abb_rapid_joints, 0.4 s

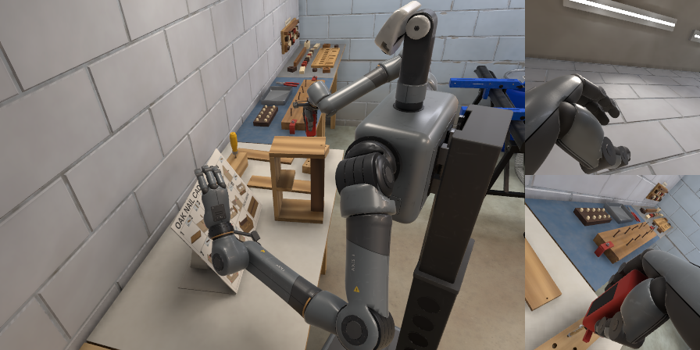R joints 53 92 -73 128 42 -80 112, 531 -373 206, 4 -5 -100, 64 -77 7, 35, tips 17 20 123, 26 71 124, 6 72 124, -14 66 121. L joints -27 41 0 121 15 48 25, 458 294 359, 85 -51 9, 12 3 -99, 41, tips 17 -18 123, 26 -76 125, 6 -76 124, -15 -77 121. Torso joints 759. Base. Camera -145 811 892, 52 -64 -57, -81 -58 -8
T_ROB_R: MoveAbsJ [53.2,92.1,-72.8,127.7,41.7,-79.7,111.9], vmax, fine, tool0;
T_ROB_R: g_MoveTo 35.1;
T_ROB_R: Set_thumb [17.5,20.1,123.3];
T_ROB_R: Set_index [25.8,71.5,124.4];
T_ROB_R: Set_middle [5.6,71.8,124.4];
T_ROB_R: Set_ring [-14.3,66.5,120.8];
T_ROB_L: MoveAbsJ [-27.3,41.3,0.0,121.4,15.4,48.2,24.5], vmax, fine, tool0;
T_ROB_L: g_MoveTo 41.4;
T_ROB_L: Set_thumb [16.6,-17.6,123.4];
T_ROB_L: Set_index [26.1,-75.5,124.9];
T_ROB_L: Set_middle [5.6,-75.7,124.2];
T_ROB_L: Set_ring [-15.3,-76.7,120.6];
Set_torso [759.0];
Set_base [0.0,0.0,0.0];

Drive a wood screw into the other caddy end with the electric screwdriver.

T_ROB_R: MoveAbsJ [53.2,92.2,-72.8,127.8,41.9,-79.6,111.8], vmax, fine, tool0;
T_ROB_R: g_MoveTo 20.6;
T_ROB_R: Set_thumb [24.4,70.9,98.7];
T_ROB_R: Set_index [22.8,41.7,113.3];
T_ROB_R: Set_middle [5.6,53.8,118.5];
T_ROB_R: Set_ring [-13.9,59.9,118.9];
T_ROB_L: MoveAbsJ [-27.3,41.3,0.0,121.4,15.4,48.1,24.5], vmax, fine, tool0;
T_ROB_L: g_MoveTo 41.9;
T_ROB_L: Set_thumb [16.6,-17.3,123.4];
T_ROB_L: Set_index [25.9,-75.4,124.6];
T_ROB_L: Set_middle [5.6,-75.7,124.1];
T_ROB_L: Set_ring [-15.4,-76.7,120.5];
